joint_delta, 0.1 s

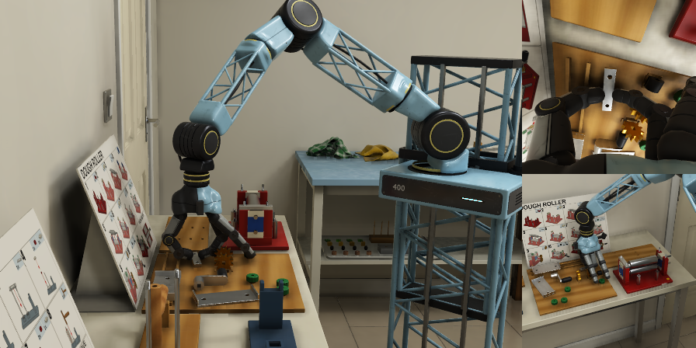R joints 52 52 41 93 -41 51 -136, 719 -304 880, 0 -1 -100, -78 62 -1, 11, tips 0 -19 159, 30 125 157, 0 15 161, -30 125 157. Torso joints 496. Base. Camera 1805 712 1404, -78 -59 -21, -61 79 2

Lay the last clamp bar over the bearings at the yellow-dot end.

R500500500500500500500489t500503497i500495504m500494496r500494505 B500500500
